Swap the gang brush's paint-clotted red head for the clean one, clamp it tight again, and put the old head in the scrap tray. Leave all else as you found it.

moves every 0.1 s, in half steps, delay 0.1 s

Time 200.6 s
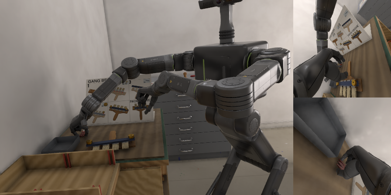C514 R404610515503591541400500507017t515525624i515571625m506543574r490540566l479539559e478531545 L491573489455588515537533413036t515478625i524428625m506427625r490460566l479461560e558541391

Rt500503500i500497500
Rt500499500i500501500
Rt500504499i500496499m500500499
Rt500510498i501490498m500500497r500500497l500500498
Rt501514497i502486497
R503494500m500500497r500500497l501500497
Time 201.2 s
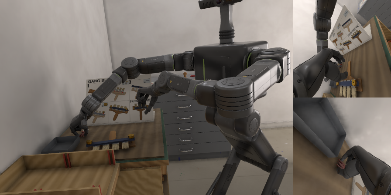C514 R404610515503591541400500507012t515528624i515567625m506543572r490540564l479539558e478531545 L491573489455588515537533413036t515478625i524428625m506427625r490460566l479461560e558541391

R503488500t501514496i501487496m500500497r500500497l501501497
R503476500m500500497
R503464500m500500497r500500497l500500498
R500450493498496499500i502487497m500500497r500500497l500500498
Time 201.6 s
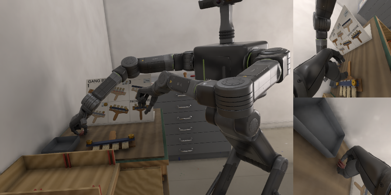C514 R403607515503591541400500507011t515529624i515567625m507544569r490540561l479540555e478530546 L491573489455588515537533413036t515478625i524428625m506427625r490460566l479461560e558541391

R497440480497488500500e503466510
R492440470497476500500m500500497r500501498l500501498
R487452456496468499500
R484468450496462499500
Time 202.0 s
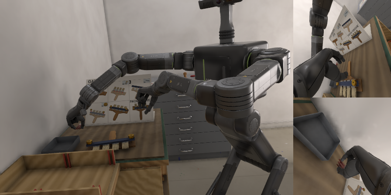C514 R402596511498592540400500495011t515529624i515567625m507544565r490541558l479540553e478524548 L492573489455588515537533413036t515478625i524428625m506427625r490460566l479461560e558541391

R483476444497460500500i502486496m500501498r499501498l500501499
R485484445499460502500
R484490447499460502500
R483496448500460500500
